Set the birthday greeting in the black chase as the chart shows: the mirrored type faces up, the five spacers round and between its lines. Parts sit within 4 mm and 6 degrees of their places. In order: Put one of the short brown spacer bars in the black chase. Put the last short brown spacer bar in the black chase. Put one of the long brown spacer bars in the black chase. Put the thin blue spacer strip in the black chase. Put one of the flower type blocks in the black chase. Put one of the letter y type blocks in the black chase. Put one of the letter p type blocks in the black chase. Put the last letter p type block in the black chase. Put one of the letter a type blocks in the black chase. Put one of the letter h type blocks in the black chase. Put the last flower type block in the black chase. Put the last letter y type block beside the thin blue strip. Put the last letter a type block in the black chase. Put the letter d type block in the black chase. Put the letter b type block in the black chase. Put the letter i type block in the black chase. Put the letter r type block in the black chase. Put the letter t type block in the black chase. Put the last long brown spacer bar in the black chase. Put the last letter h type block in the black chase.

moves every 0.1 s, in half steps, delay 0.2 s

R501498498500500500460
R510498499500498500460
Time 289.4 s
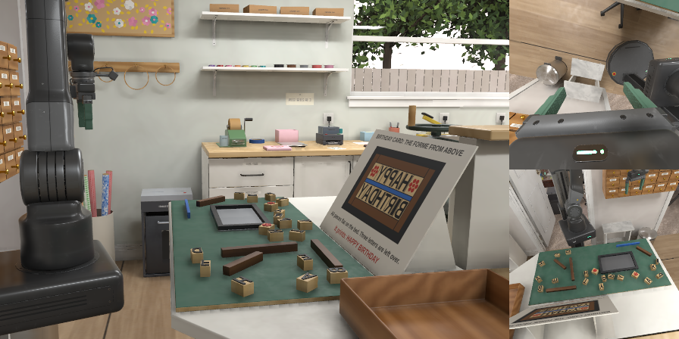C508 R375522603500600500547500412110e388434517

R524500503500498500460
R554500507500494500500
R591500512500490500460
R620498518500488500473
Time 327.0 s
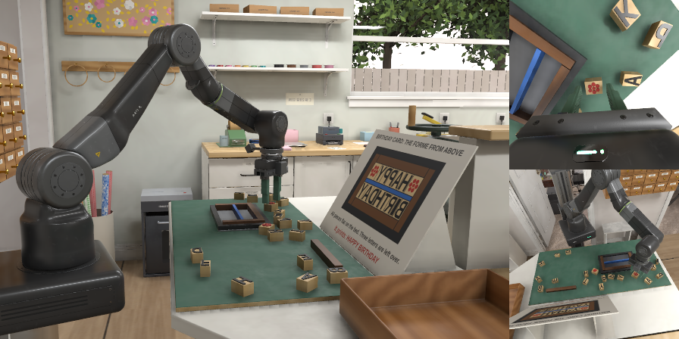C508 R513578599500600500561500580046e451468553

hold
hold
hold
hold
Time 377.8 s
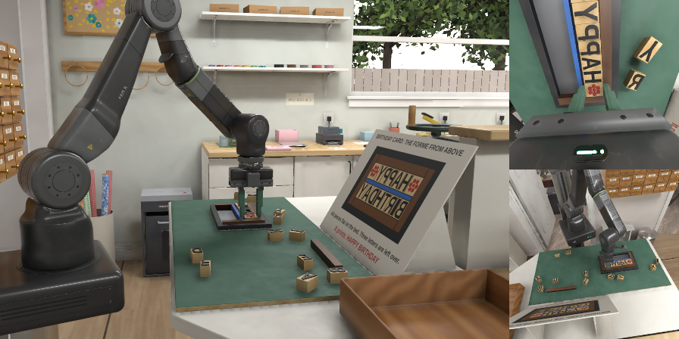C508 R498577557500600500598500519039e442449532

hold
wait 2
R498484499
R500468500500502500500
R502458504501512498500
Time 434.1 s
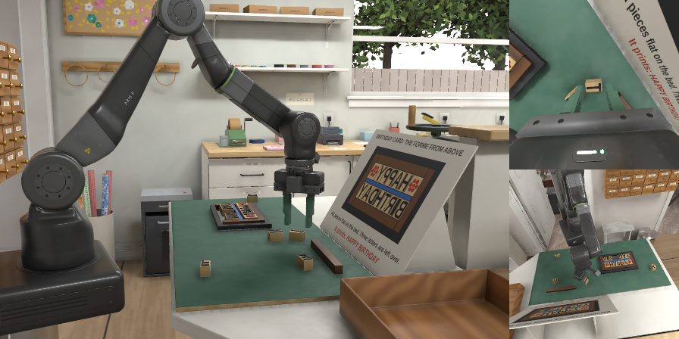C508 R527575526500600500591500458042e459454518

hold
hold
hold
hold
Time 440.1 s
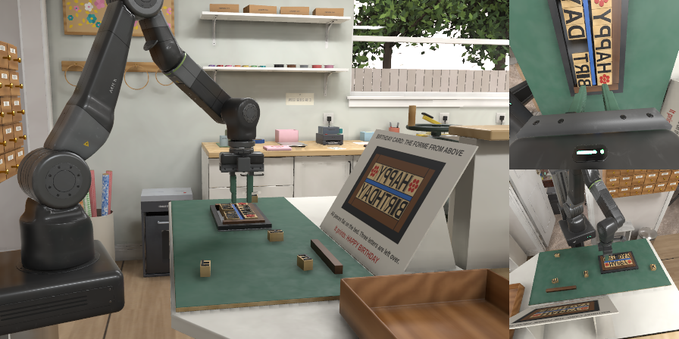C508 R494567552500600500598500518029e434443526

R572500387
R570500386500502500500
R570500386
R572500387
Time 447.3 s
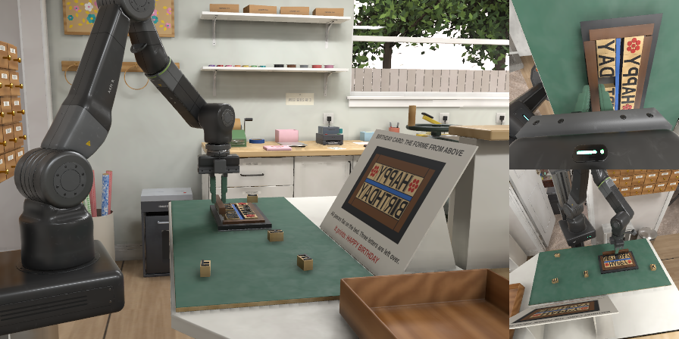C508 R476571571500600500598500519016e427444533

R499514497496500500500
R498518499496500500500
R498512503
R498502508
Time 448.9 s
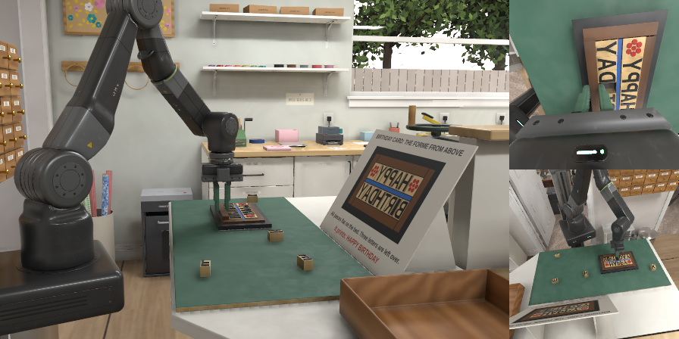C508 R478577572500600499598500518016e431447538

R496504502502500501506
R496502502502500501500
hold
hold
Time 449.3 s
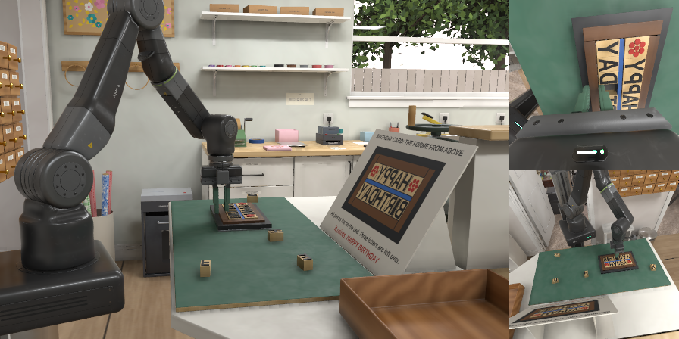C508 R478578572500600499598500518022e431447539

hold
hold
hold
hold
hold
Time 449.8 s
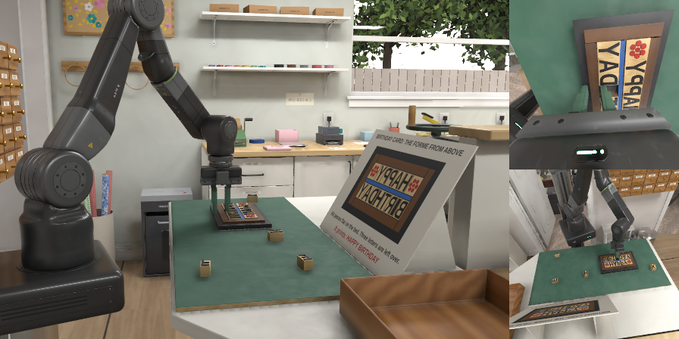C508 R478579573500600500598500518022e431447539

R500500496
hold
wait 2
R499480497
R500460496
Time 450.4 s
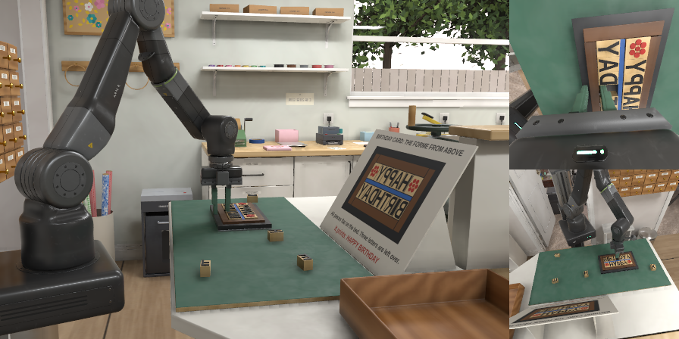C508 R478579572500600500598500518022e431448539

R506446485
R517444471500500500524
R541458443500498500500
R562476416
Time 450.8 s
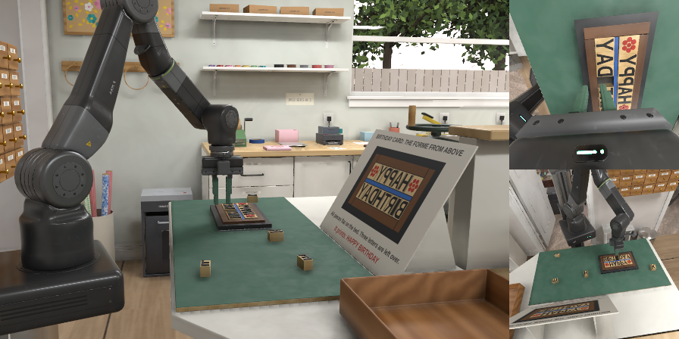C508 R479570570500600500598500519022e429444534

R577490395
R585498385500498500500
R585506385
R578510393498498499500
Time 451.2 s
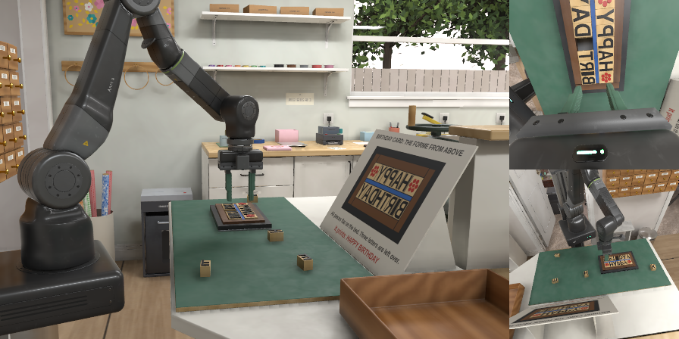C508 R494565551499600500598500520046e432442524

R563514410
R549516429
R531512456499498497500
R514506476
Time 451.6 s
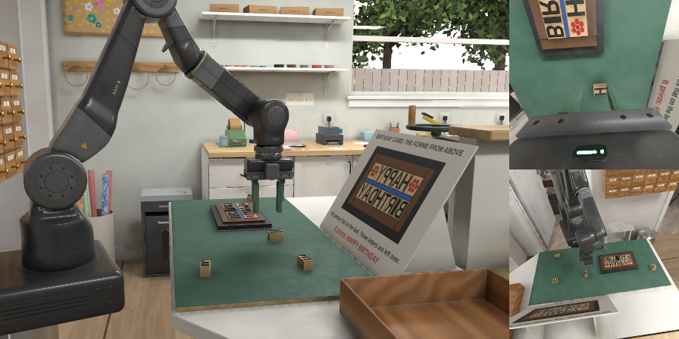C508 R510568530499600501598501521046e444445517

R503504490498500499500
R501504498
R500502500
hold
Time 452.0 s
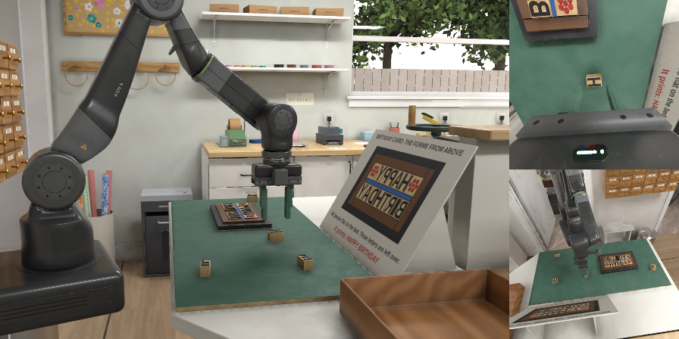C508 R514570525500600500598500522046e448447515

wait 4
R497500501
R496500502
R497498501
hold
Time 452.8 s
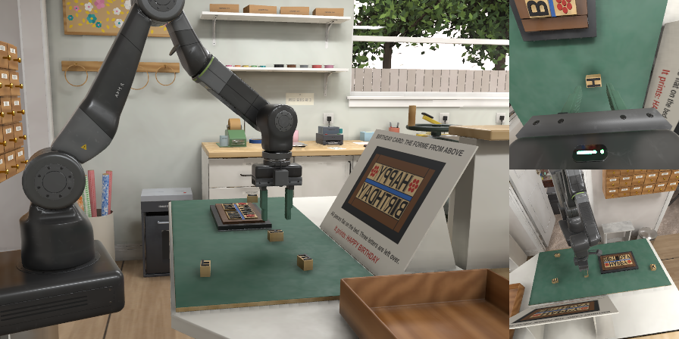C508 R514570525500600500598500521046e448447515

hold
R497514501
R497530501
R498532499
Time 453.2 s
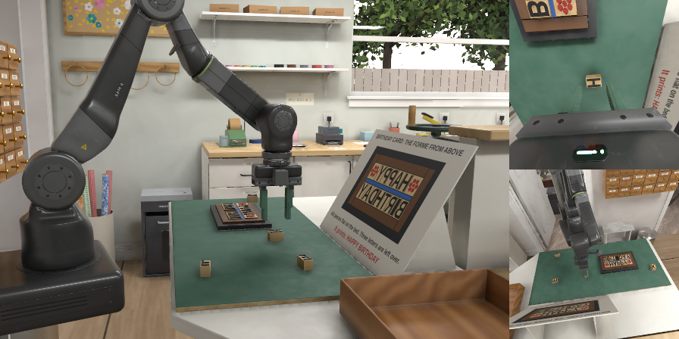C508 R514571525500600500598500521046e449447516

R497528498
R497518498
R498508499500500500481
hold
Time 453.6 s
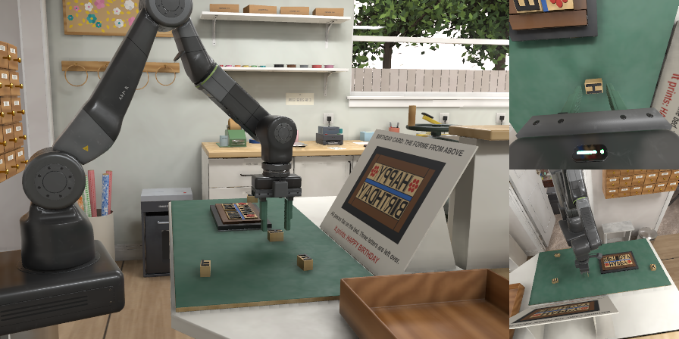C508 R513577525500600500598500521046e452449517

R497500501
hold
hold
hold
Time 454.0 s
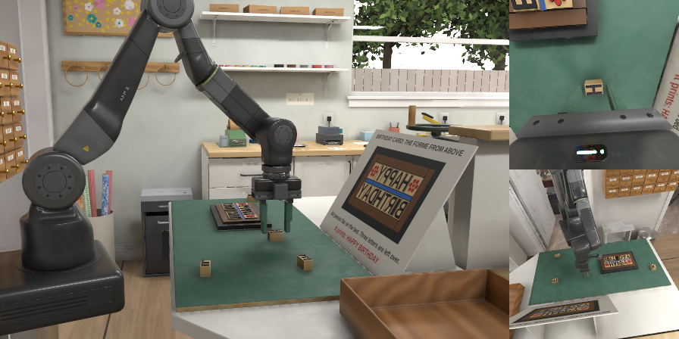C508 R513578525500600500598500521037e453450517

hold
R498498499501500498492
hold
R498498499500500500500
hold
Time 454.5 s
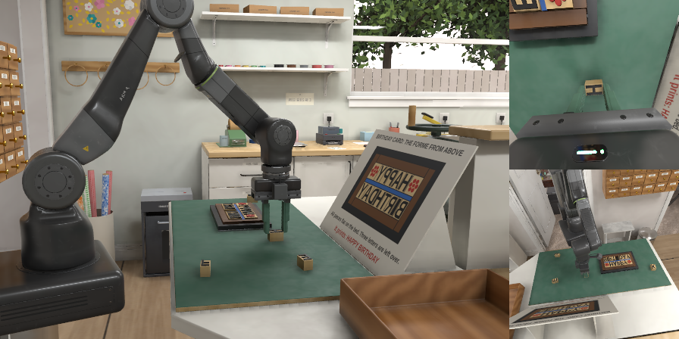C508 R513578525500600500598500522033e452450517

R498496499
R498480499
R497462501
R497448501500502500500
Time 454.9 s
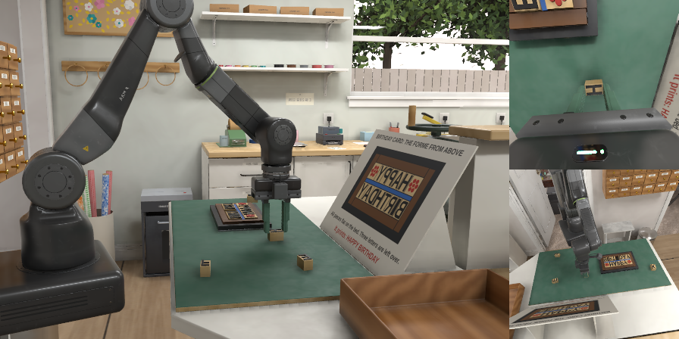C508 R514576525500600500598500522033e451449517

R495444504500508500500
R490458513500526500500
R485476526500546500500
R477490538500570500500
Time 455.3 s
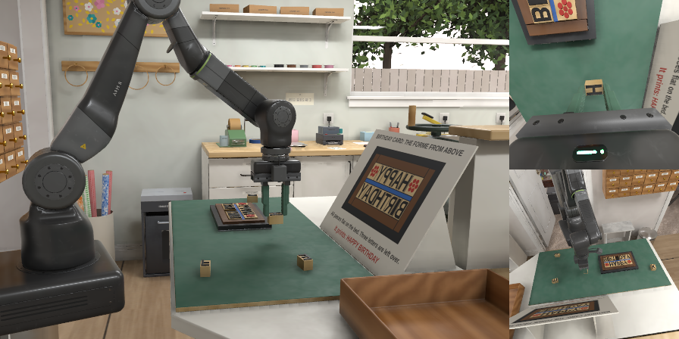C508 R512566526500600500599500512033e445445515

R470496547500588500500
R467498550502596501500
R466500552502600501500
R466500552500602500500
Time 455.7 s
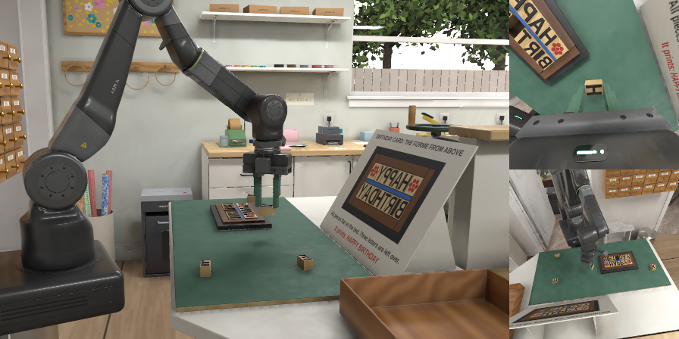C508 R507564536500600500587500451033e440444518

R468498553500602500500
R468498553502602501500
R466498552503602499500
R466498552501602498500
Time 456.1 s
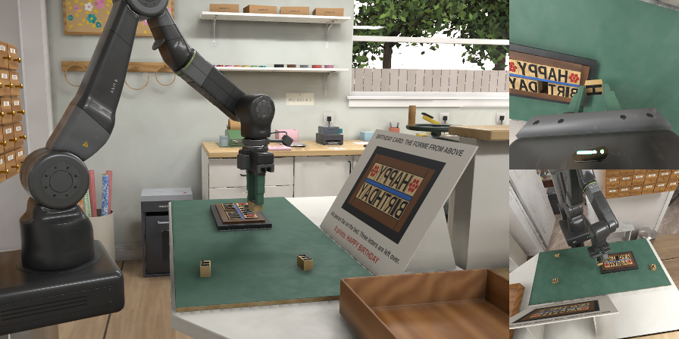C508 R501565547500600499536499407033e438443522

R466498552500602500500
R467500550502602501500
R467502550502600501500
R469504549502596501500
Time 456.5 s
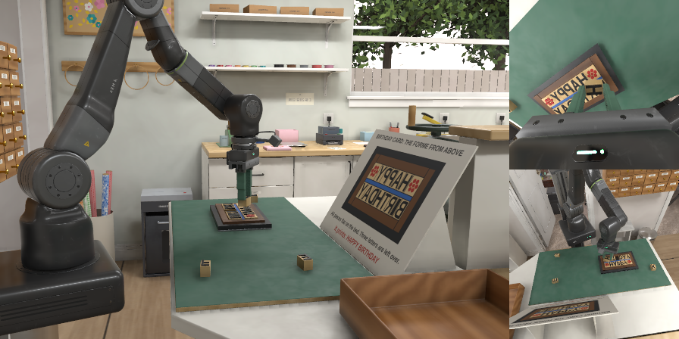C508 R492565560500600500451500413033e433443527

R472508546500590500500
R476512539500576500500
R481514528501558498500
R488512516503538499500
